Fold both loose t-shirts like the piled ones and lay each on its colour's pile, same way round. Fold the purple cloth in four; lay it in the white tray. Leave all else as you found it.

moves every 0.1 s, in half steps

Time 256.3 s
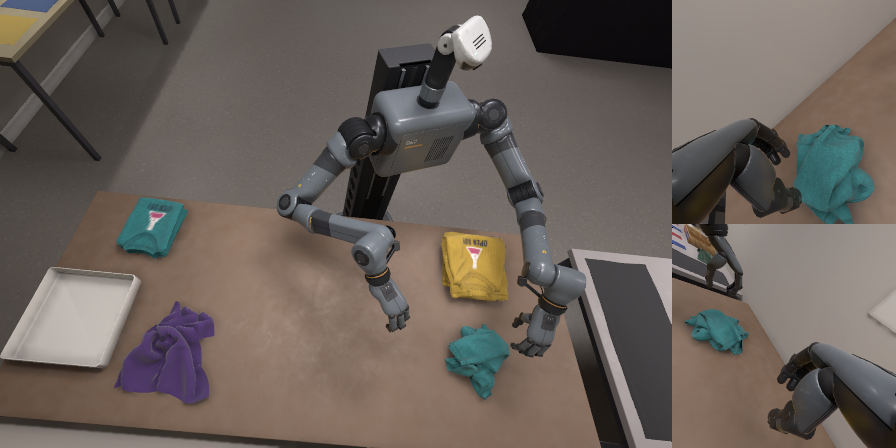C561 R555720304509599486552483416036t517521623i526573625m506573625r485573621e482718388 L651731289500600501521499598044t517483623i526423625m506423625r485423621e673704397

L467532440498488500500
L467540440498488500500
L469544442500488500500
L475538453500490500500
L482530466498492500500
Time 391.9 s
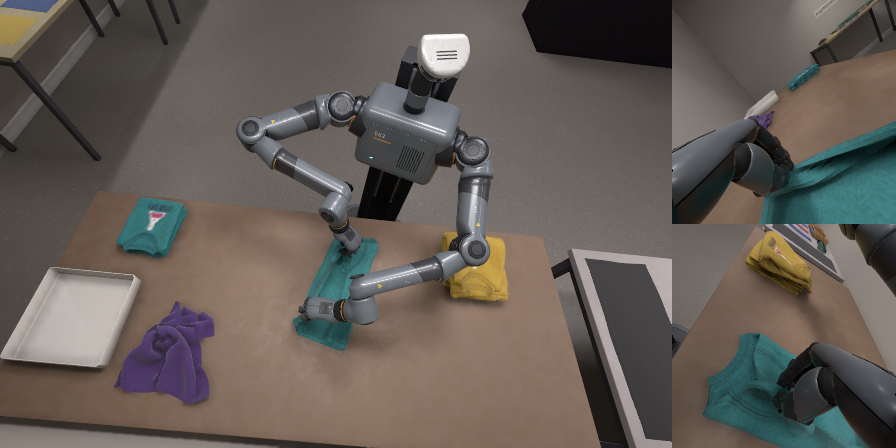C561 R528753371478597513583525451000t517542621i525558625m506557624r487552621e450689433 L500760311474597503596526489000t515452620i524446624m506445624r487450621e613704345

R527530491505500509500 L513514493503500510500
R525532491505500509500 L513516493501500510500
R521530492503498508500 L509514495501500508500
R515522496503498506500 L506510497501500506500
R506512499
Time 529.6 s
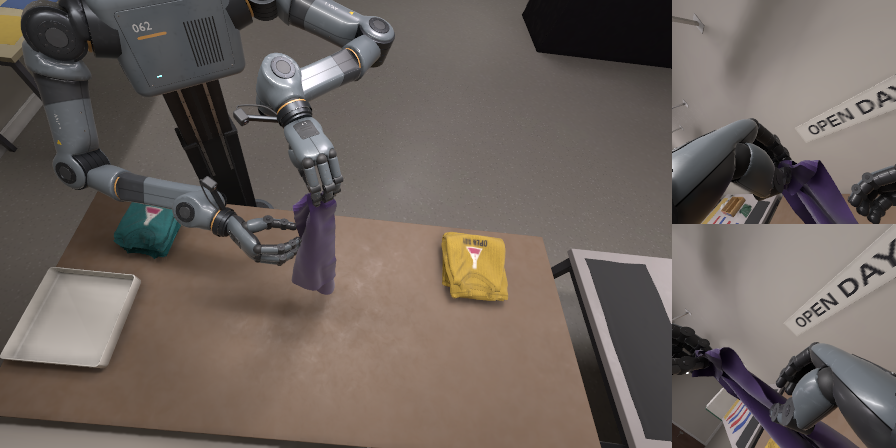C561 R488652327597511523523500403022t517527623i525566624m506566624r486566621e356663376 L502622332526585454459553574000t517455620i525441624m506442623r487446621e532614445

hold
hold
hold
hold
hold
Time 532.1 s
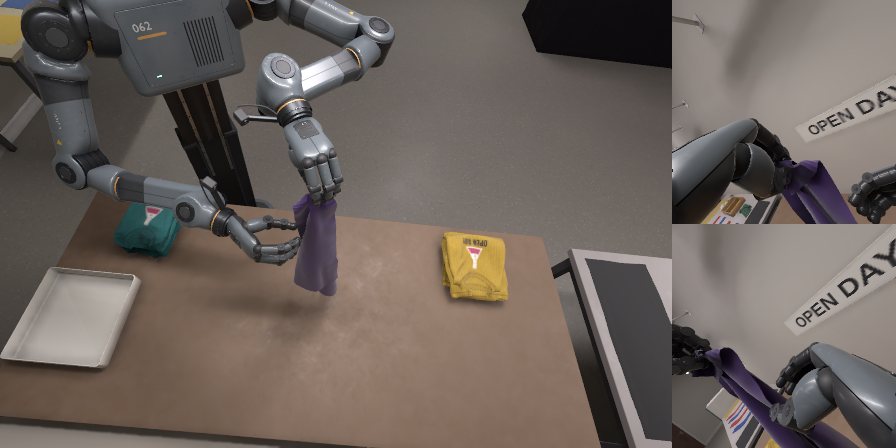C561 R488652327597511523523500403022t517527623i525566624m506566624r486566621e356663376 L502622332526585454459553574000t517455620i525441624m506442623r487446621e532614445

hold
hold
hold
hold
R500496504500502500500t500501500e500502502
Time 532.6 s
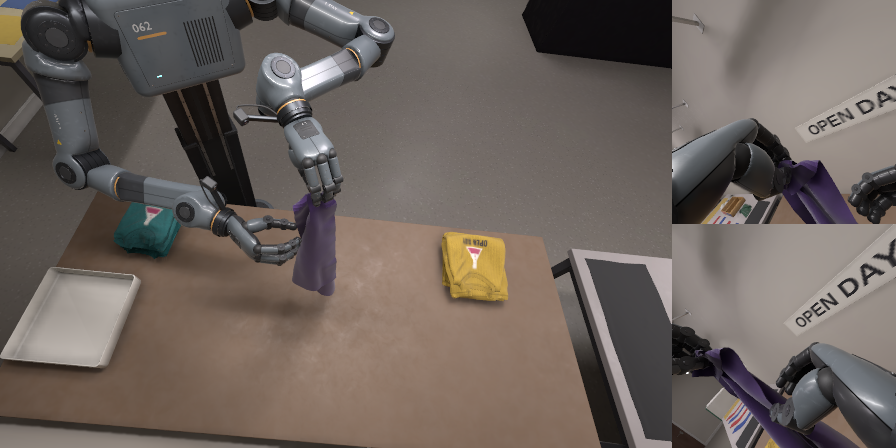C561 R488652327597511523523500403022t517527623i525566624m506566624r486566621e356663376 L502622332526585454459553574000t517455620i525441624m506442623r487446621e532614445

R501492508500506498500t500503500i500499500m500499500r500495500e505508511
R503490512502508498500t500502500m500498500r500498500e511516523
R505488513502510498500t500502500m500499500r500496500e516520532
R507490511500510498500t500503500i500498500m500499500r500497500e519516528
R507494507t500499500i500499500r500499500e518512522
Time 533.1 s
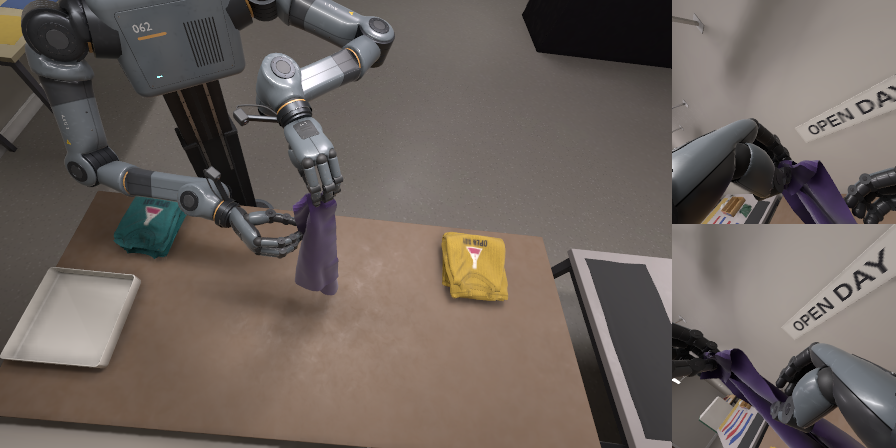C561 R489649330598509516516500401018t517530623i525565624m506565624r486562621e359667381 L502622332526585454459553574000t516455620i525441624m506442623r487446621e532614444

R510500503500504500500t500503499i500499500m500499500r500498500e516508514
R514500502t500501500i500499500m500498500r500501500
R518498500m500499500
R518498500t500502500i500499500r500498500
R518500502i500497500m500497500r500499500 L498500500
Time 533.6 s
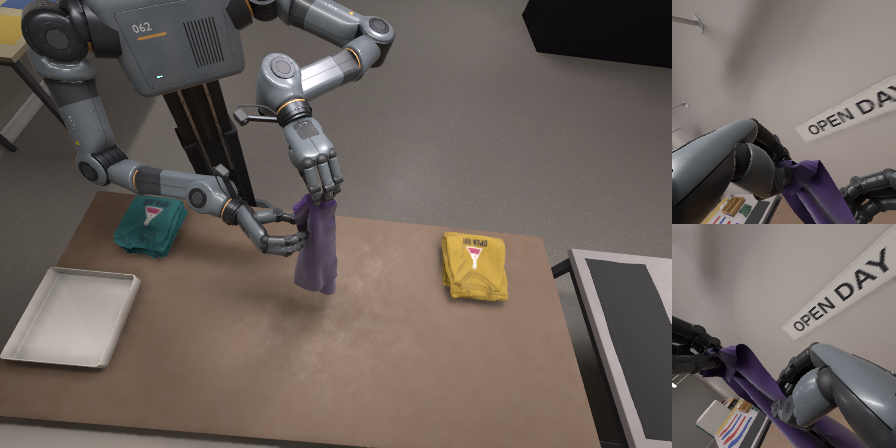C561 R492649330599509514514500401014t517532623i525563624m506563624r486561621e364668383 L502623332526585454459553574000t516455620i525441624m506442623r487446621e532614444

R518498504t500502500i500499500m500499500r500497500 L494498501
R518498502t500502500i500499500m500499500r500497500 L490498501
R516500502t500503500i500499500m500499500 L484500500
R514500502r500498500 L482500500
R512500501i500498500r500498500 L484500500
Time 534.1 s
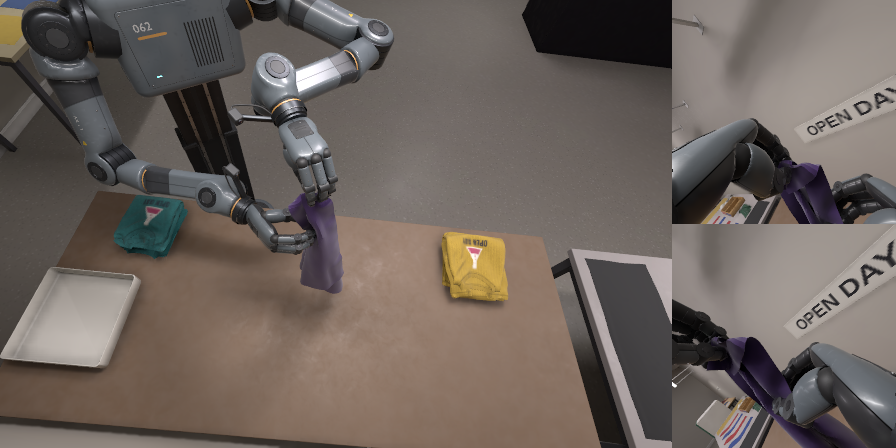C561 R497649330599509514514500401008t517536623i525561624m506561624r487557621e369668383 L499623332526585454459553574000t516455620i525441624m506442623r487446621e531615443

R508500501t500502500m500499500r500498500 L486498500e499494492
R506500503i500498500m500498500 L490498501
Rr500498500
Rt500501500m500498500 L498500500
Ri500499500r500498500 L498500500
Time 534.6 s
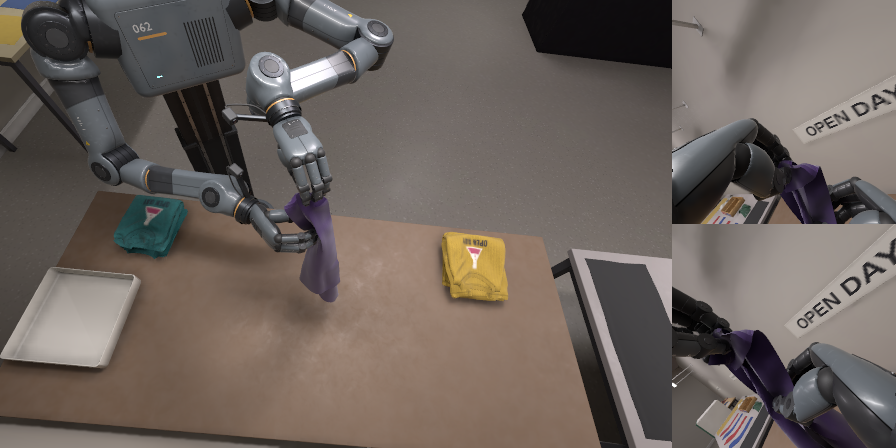C561 R499649331599509514514500401004t517538623i525559624m506558624r487554621e370668384 L497622332526585454459553574000t516455620i525441624m506442623r487446621e531614441

hold
hold
Rr500499500
Rt500499500
hold
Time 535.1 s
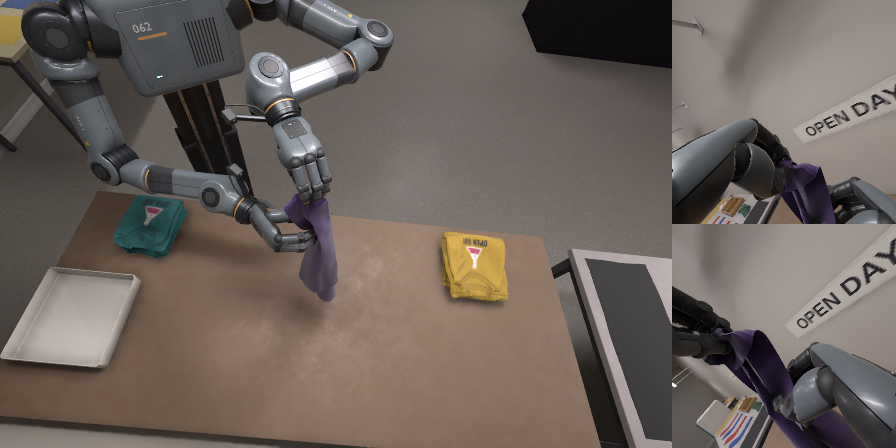C561 R499649331599509514514500401004t517538623i524558625m506558624r487553621e370668384 L497622332526585454459553574000t517455620i525441624m506442623r487446621e531614441

hold
hold
hold
hold
hold
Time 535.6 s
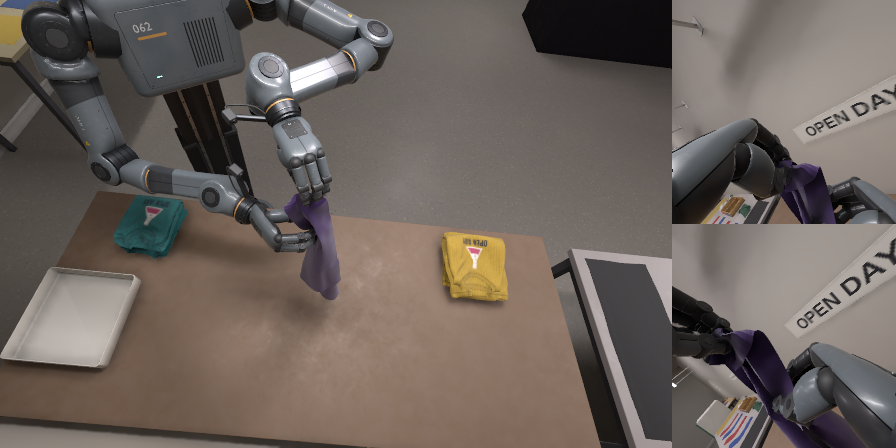C561 R499649331599509514514500401004t517537623i524558624m506558624r487553621e370668384 L497622332526585454459553574000t516455620i525441624m506442623r487446621e531614441

hold
hold
hold
hold
hold
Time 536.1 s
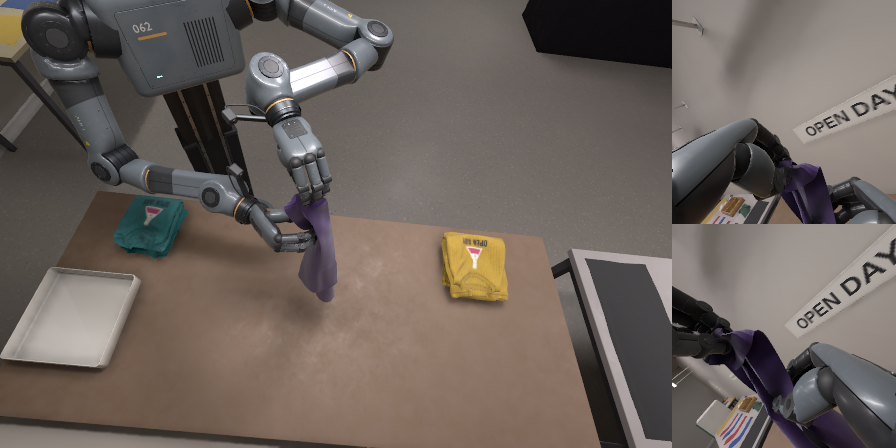C561 R499649331599509514514500401004t517537623i524558624m506558624r487552621e370668384 L497622332526585454459553574000t516455620i525441624m506442623r487446621e531614441

hold
hold
hold
hold
hold
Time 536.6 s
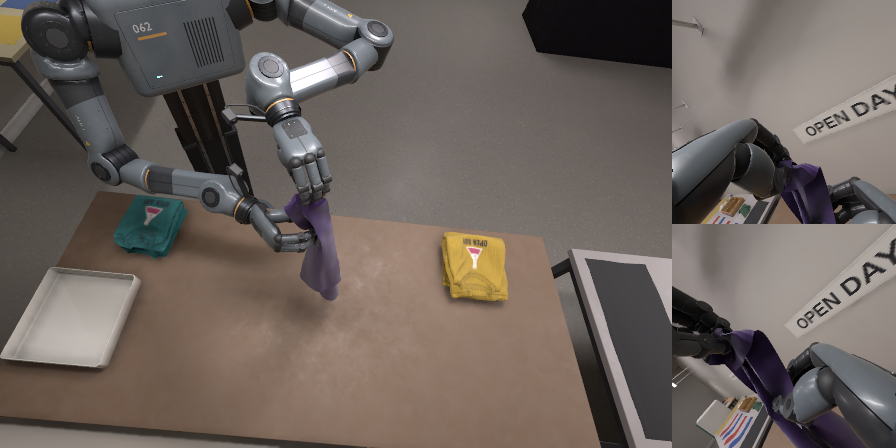C561 R499649331599509514514500401004t517537623i524558624m506558624r487553621e370668384 L497622332526585454459553574000t516455620i525441624m506442623r487446621e531614441

hold
hold
hold
hold
hold
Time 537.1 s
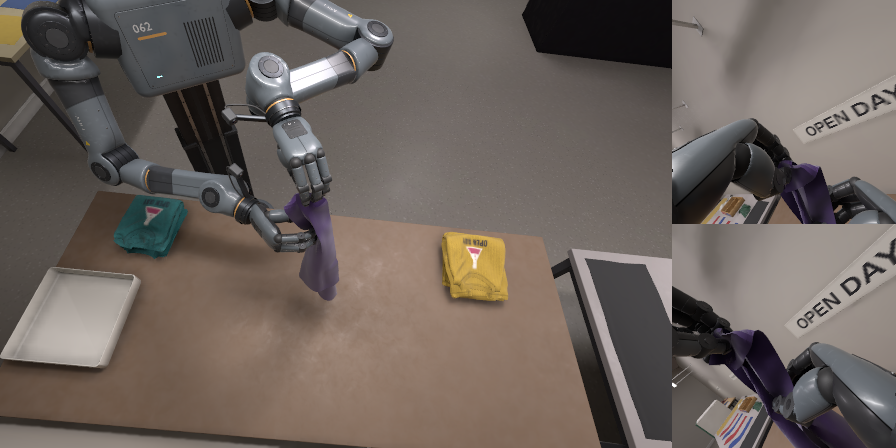C561 R499649331599509514514500401004t517537623i524558624m506558624r487552621e370668384 L497622332526585454459553574000t516455620i525441624m506442623r487446621e531614441

hold
hold
hold
hold
R500502500500498500500 L500498496
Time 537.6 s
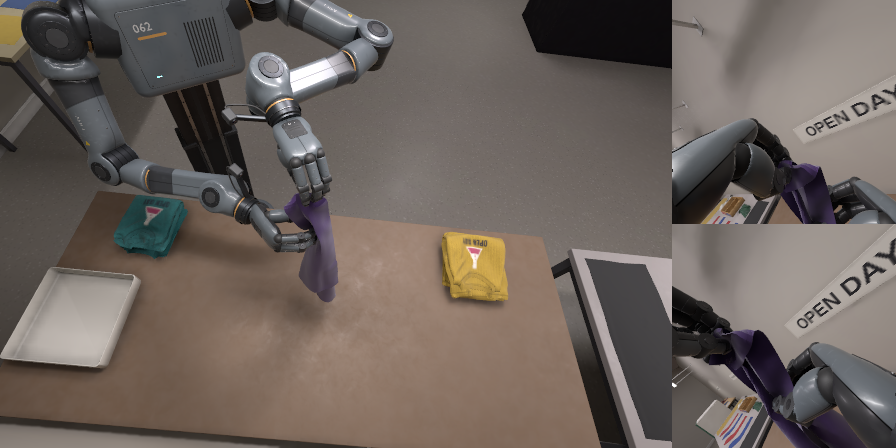C561 R499649331599509514514500401004t517537623i524558624m506558624r487552621e370668384 L497622332526585454459553574000t517455620i525441624m506442623r487446621e531614441

R500504500500494500500t500499500i500501500r500502500 L501496492
R498508500500492500500t500497500i500502500m500502500r499506500 L499494488
R498512500500490500500r499507500 L500494484
R496516500500490500500m500502500 L500492486
R498514500500492500500r500503500 L499492492
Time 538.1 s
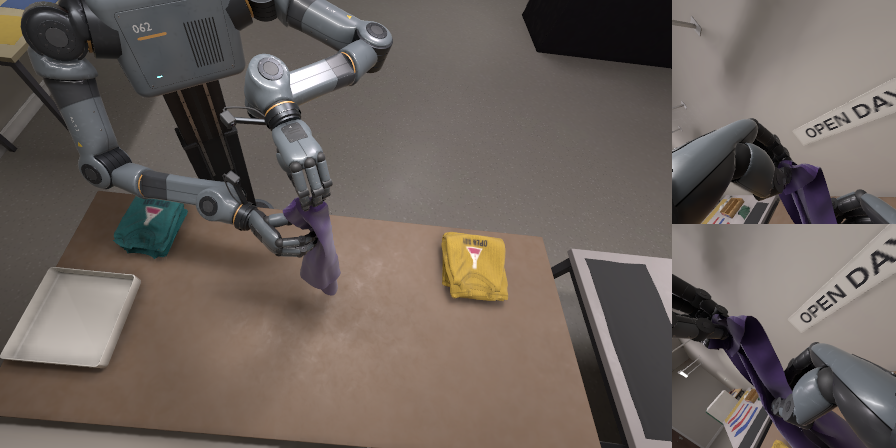C561 R498652331597509522522500403009t517534623i525560625m506560624r486559621e367666379 L497621328526585454459553574000t516455620i525441624m506442623r487446621e530614439

R498514502500494500500 L500492496
R500514502500496500500 L500492498
R500516502500496500500 L498490498
R500516500 L498490498
R500516500500496500500 L496490498
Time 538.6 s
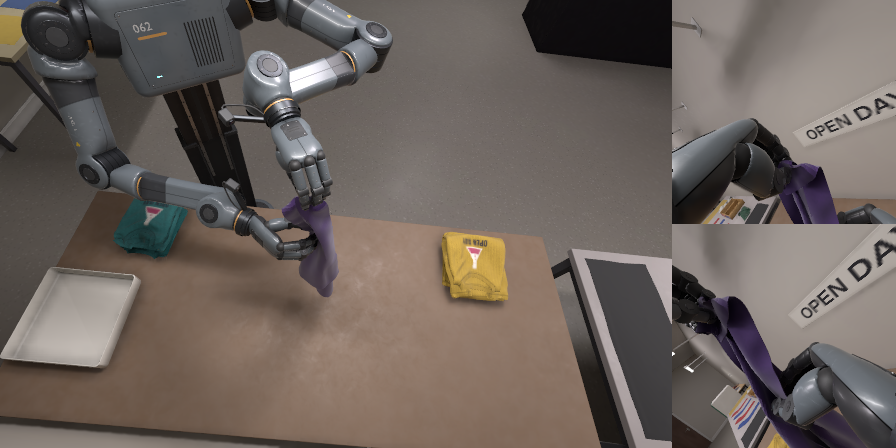C561 R498656331596509526526500403009t517534623i525560625m506560624r486560621e366666379 L497619328526585454459553574000t516455620i525441624m506442623r487446621e530613437

R498516500 L496492500
R498516500500498500500 L496490500
R500518500500498500500 L498490500
R500516502500496500500 L498490500
R500518500500496500500 L496490500
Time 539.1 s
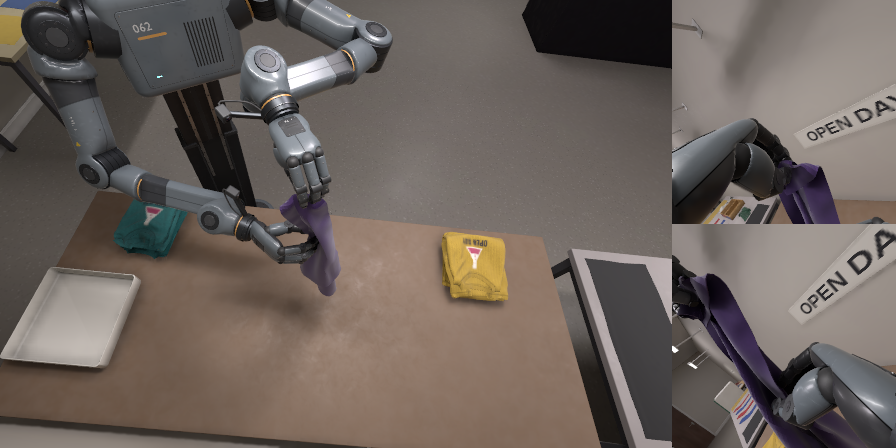C561 R498660331596509528528500404009t517534623i525560625m506560624r486560621e366666379 L496617327526585454458553574000t516455620i525441624m506442623r487446621e530612436

R500514500 L494492499
R500510500500498500500 L496494500
L498496502
hold
hold
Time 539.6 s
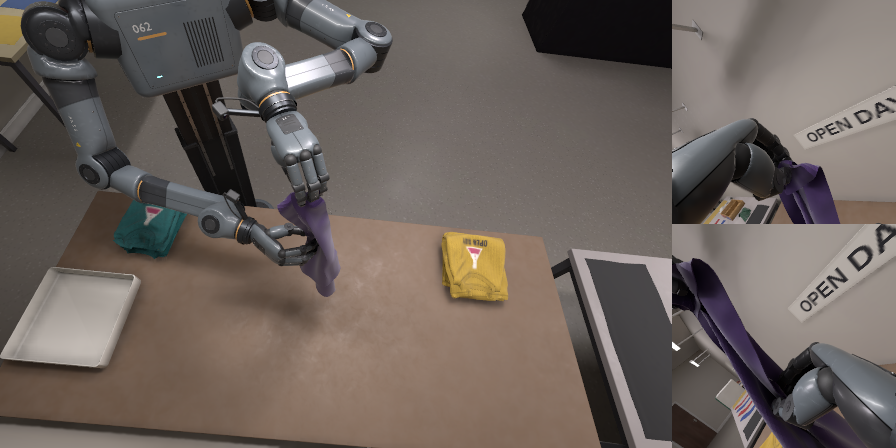C561 R498662331595509530530500405009t517534623i525560625m506560624r486560621e366666379 L495615327526585454459553574000t516455620i525441624m506442623r487446621e529612435

hold
R500500500
hold
hold
hold
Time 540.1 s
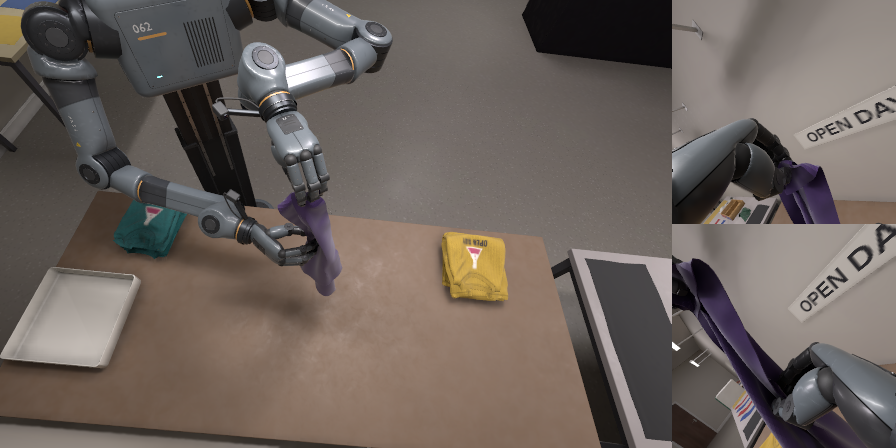C561 R498662331595509530530500405009t517534623i525560625m506560624r486560621e366666379 L495615327526585454458553574000t517455620i525441624m506442623r487446621e529612435

hold
hold
hold
hold
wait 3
R494500497500502500500t500498500i500501500m500501500r500501500
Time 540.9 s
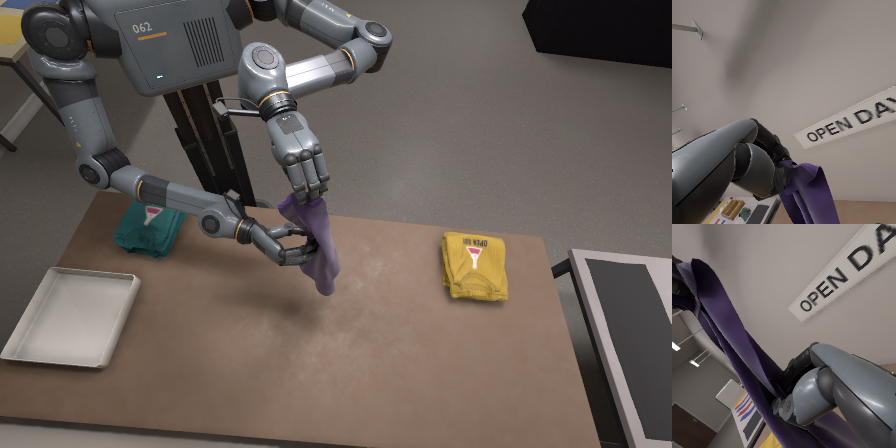C561 R498662331595509530530500405009t517534623i525560625m506560624r486560621e366666379 L495615327526585454458553574000t517455620i525441624m506442623r487446621e529612435

R487498494500504500500t500496500i500503500m500503500r500503500
R481496494500504500500
R477494491500506500500t500497500i500503500m500503500r500503500
R475492489500508500500t500498500i500503500m500503500r500503500
R477490489500508500500t500498500
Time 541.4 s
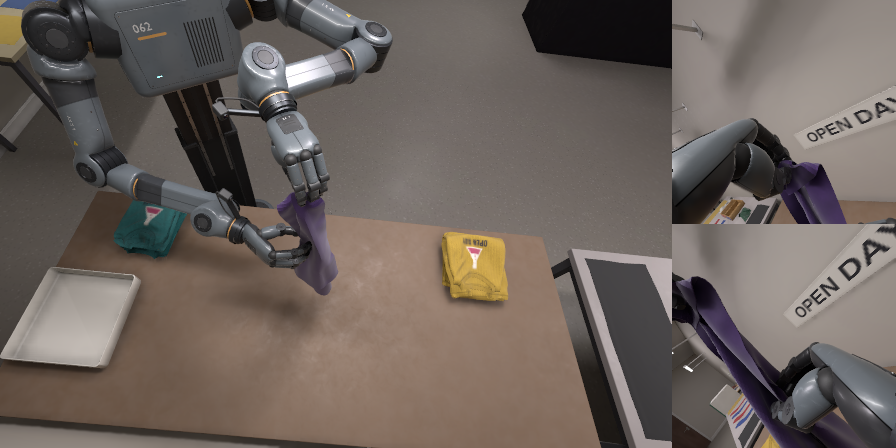C561 R493661329596509525525500403018t517530623i525564624m506564624r486564621e363667381 L495615327526585454459553574000t517455620i525441624m506442623r487446621e529612435

R481488492500506500500
R481484490500506500500i500501500
R481480490500506502500
R481480490500504502500
R483478492500504500500e483492488
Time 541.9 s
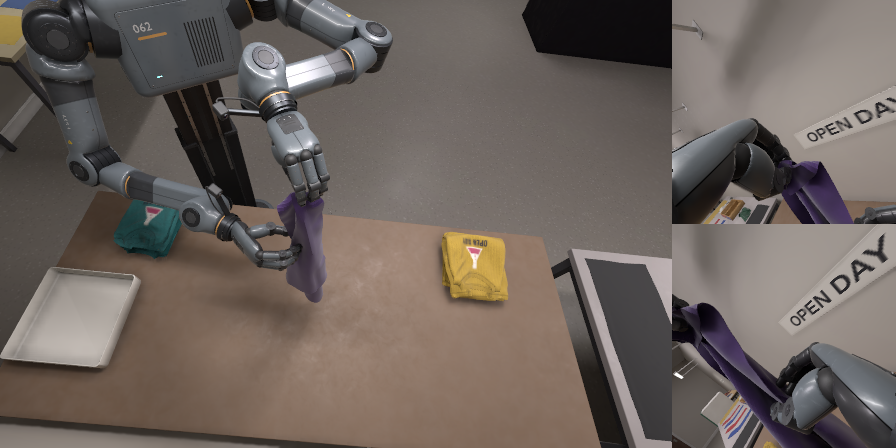C561 R488657326597510520520500402020t517529623i525566625m506565624r486566621e359667381 L495615327526585454458553574000t517455620i525441624m506442623r487446621e529612435

R487476494500506500500t500499500m500501500r500501500
R492474497
R496472500500504502500
R502470500500504500500
R504468500500504500500
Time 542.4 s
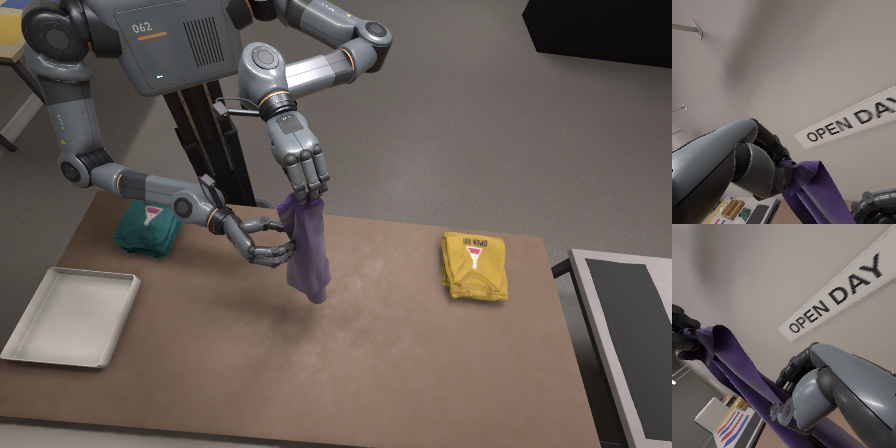C561 R486650325598511516516500401022t517528623i525566625m506566624r486567621e357665379 L495615327526585454458553574000t517455620i525441624m506442623r487446621e529612435

R506472501498504500500
R508480501498504500500t500499500r500499500
R514488502t500503500i500498500m500499500r501494500
R520492502
R522496503
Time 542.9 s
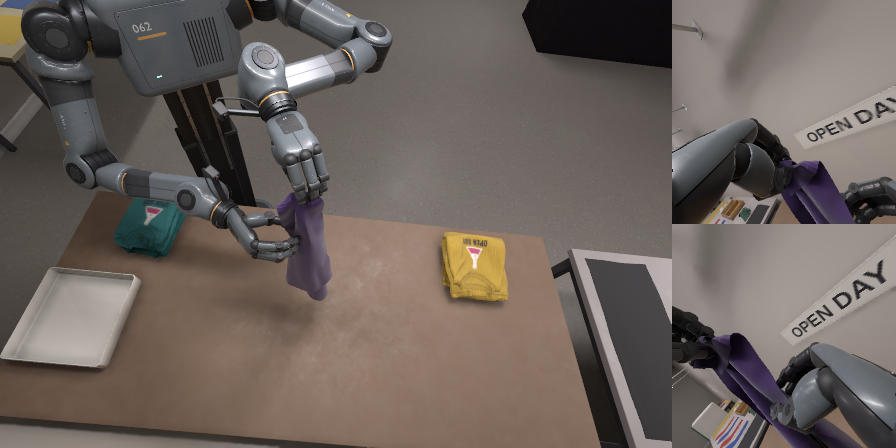C561 R489645325599511513513500401019t517530623i525564625m506566624r486562621e361665378 L495615327526585454458553574000t517455620i525441624m506442623r487446621e529612435

R518498502t500502500i500499500m500499500r500498500
R510500501i500499500m500498500r500498500
hold
Rr500498500
hold
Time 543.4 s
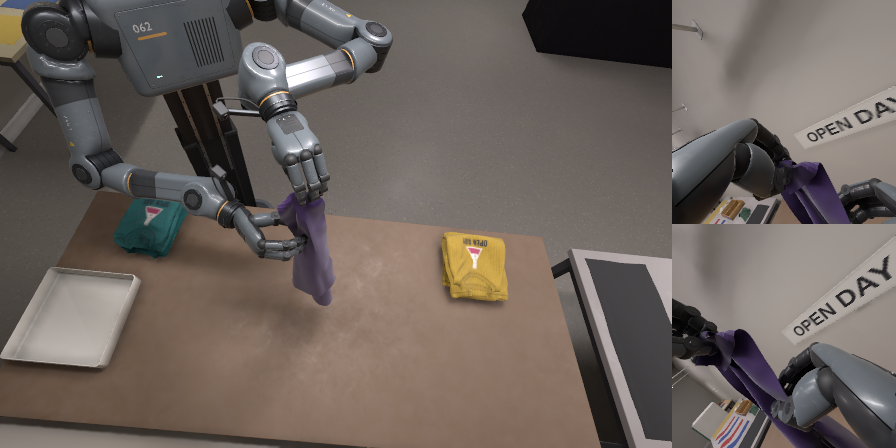C561 R492645325599511513513500401016t517531623i525563624m506564624r486559621e363665378 L495615327526585454458553574000t516455620i525441624m506442623r487446621e529612435

hold
Rt500499500
hold
hold
hold
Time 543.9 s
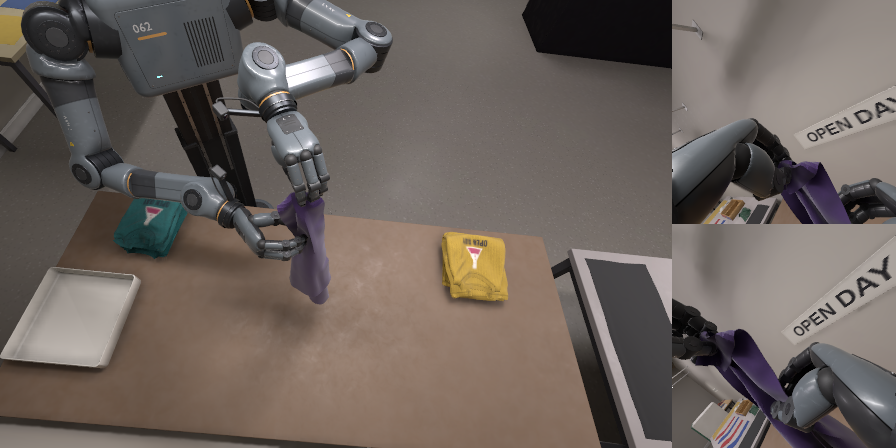C561 R491645325599511513513500401016t517530623i525563624m506563624r486558621e363665378 L495615327526585454458553574000t517455620i525441624m506442623r487446621e529612435

hold
hold
hold
hold
hold
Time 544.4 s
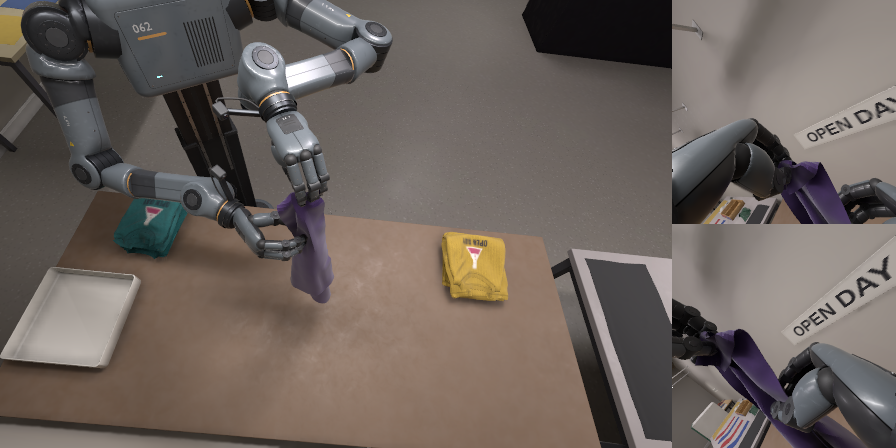C561 R491645325599511513513500401016t517530623i525563624m506563624r486558621e363665378 L495615327526585454458553574000t517455620i525441624m506442623r487446621e529612435

hold
hold
hold
hold
hold
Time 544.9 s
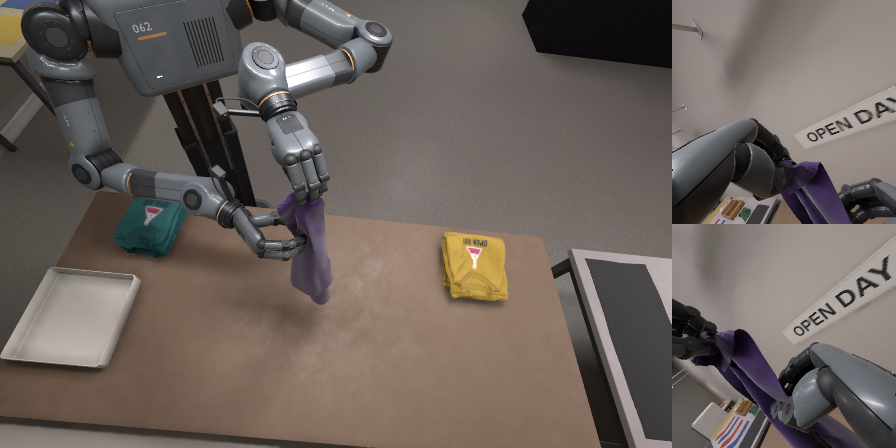C561 R491645325599511513513500401016t517530623i525563624m506563624r486558621e363665378 L495615327526585454458553574000t517455620i525441624m506442623r487446621e529612435

hold
hold
hold
hold
hold
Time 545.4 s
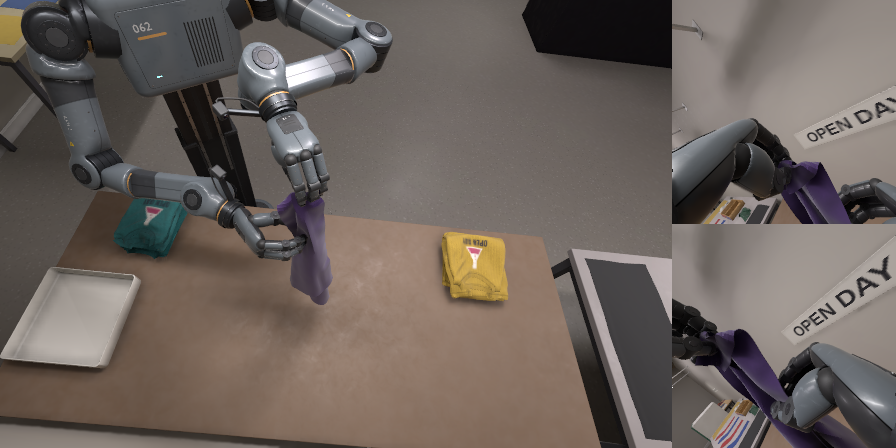C561 R491645325599511513513500401016t517530623i525563624m506563624r486558621e363665378 L495615327526585454458553574000t517455620i525441624m506442623r487446621e529612435

hold
hold
hold
hold
hold
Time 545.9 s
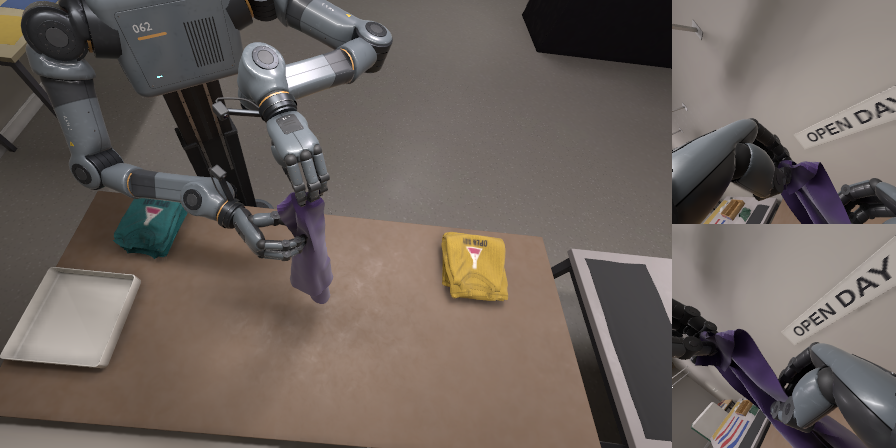C561 R491645325599511513513500401016t517530623i525563624m506563624r486558621e363665378 L495615327526585454458553574000t517455620i525441624m506442623r487446621e529612435

hold
hold
hold
hold
hold
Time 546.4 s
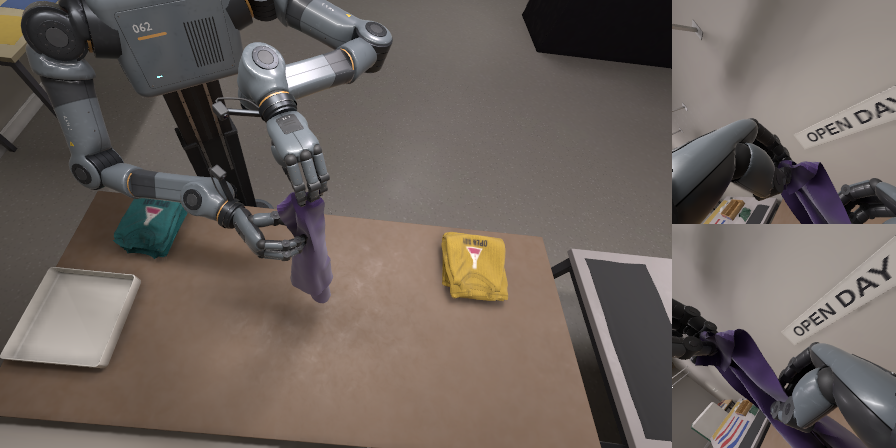C561 R491645325599511513513500401016t517530623i525563624m506563624r486558621e363665378 L495615327526585454458553574000t517455620i525441624m506442623r487446621e529612435

hold
hold
hold
hold
hold
Rt500503500i500498500m500499500
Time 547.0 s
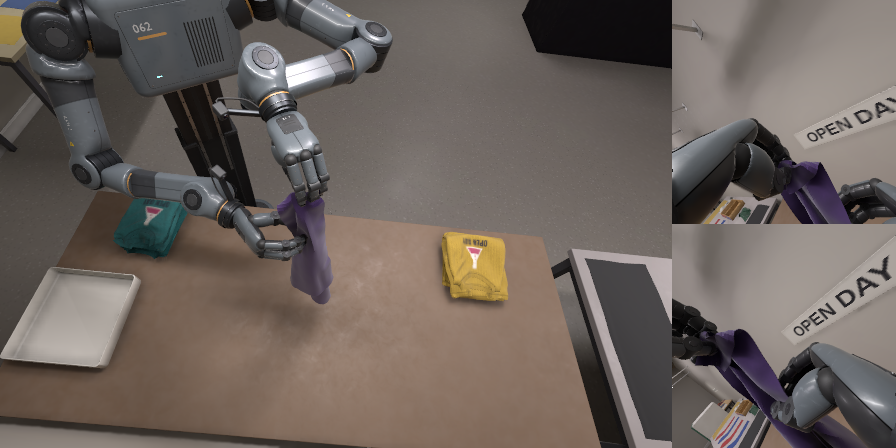C561 R491645325599511513513500401016t517530623i525563624m506563624r486558621e363665378 L495615327526585454458553574000t517455620i525441624m506442623r487446621e529612435

Rt500507498i500496499m500498499
Rt501510497i500495498m500497499r500499500
Rt501508498i500495499m500497499
hold
hold
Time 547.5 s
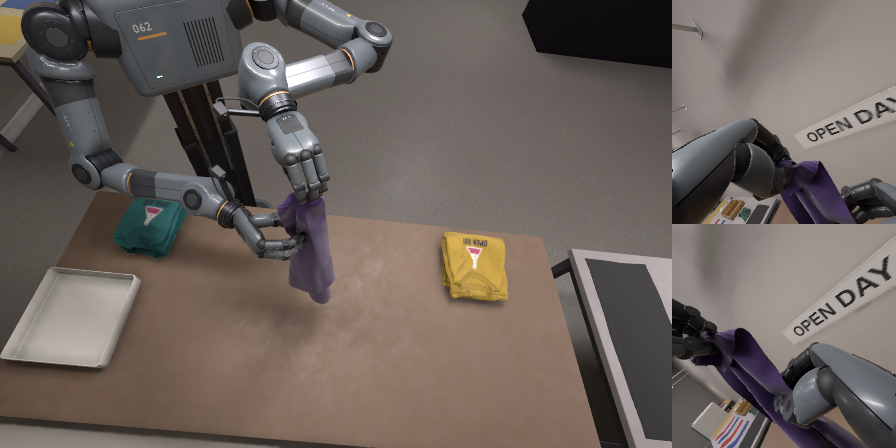C561 R491645325599511513513500401002t518540621i524557623m506560623r487557621e363665378 L495615327526585454458553574000t517455620i525441624m506442623r487446621e529612435

Rm500499500r500498500
Rt500502499i500498499m500498500
hold
hold
Rt500502500
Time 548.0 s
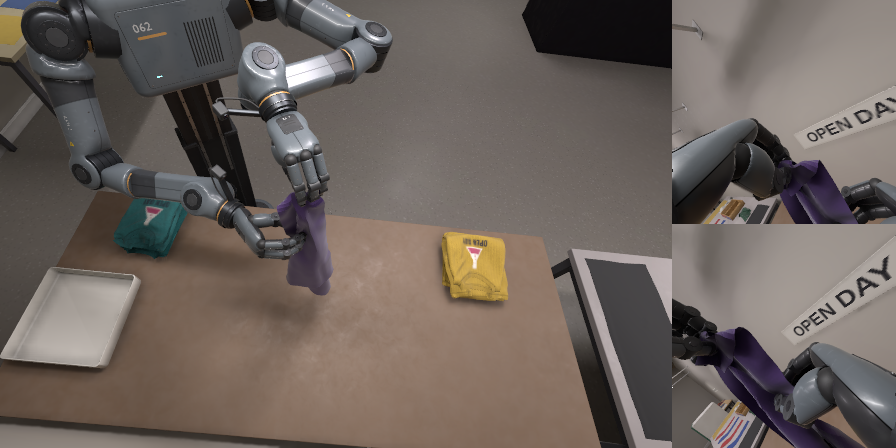C561 R491645325599511513513500401001t518540621i524557623m506558623r487555621e363665378 L495615327526585454458553574000t517455620i525441624m506442623r487446621e529612435

hold
Ri500498500
R496498502500500502500t500500501i500499500r500499500
R488496501499500506500e480486478
R480494498499500512500t500499500i500499500
